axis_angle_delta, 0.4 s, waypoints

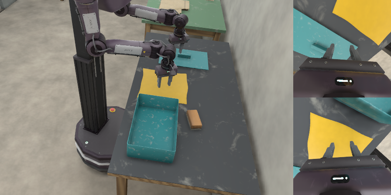R 385 -15 86, 0 0 -100, -73 -69 0, 50. L 344 290 113, 0 1 -100, -73 -69 0, 50. Base. Camera 670 -1032 964, -26 68 -69, 91 41 7

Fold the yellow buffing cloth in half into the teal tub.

right position: 0.6 -2.5 -3.4; rotation: -0.01 0.00 -1.00 25.7
left position: -2.5 -10.2 -6.0; rotation: -0.01 0.01 -1.00 25.6
base: 0.0 0.0 0.0
